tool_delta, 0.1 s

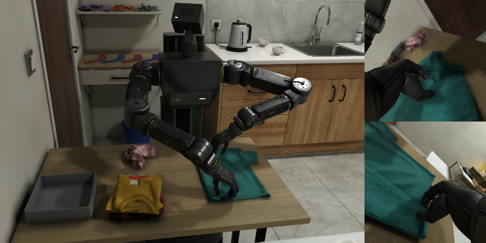R 167 708 936, 1 100 0, 100 -1 4, 29, tips 12 19 104, 18 60 105, 4 60 105, -10 61 102, -24 62 92. L 174 707 1220, -10 100 -2, 98 10 19, 30, tips 12 -18 105, 18 -60 105, 3 -61 105, -11 -61 102, -23 -63 92. Base. Camera 1489, 1 42 91, 100 -2 0

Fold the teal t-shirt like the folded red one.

R501509500491500500506t500496500i500504500m500504500r500504500l500504500 L498510499485500501508t500506500i500494500m500495500r500495500l500495500 B500500500
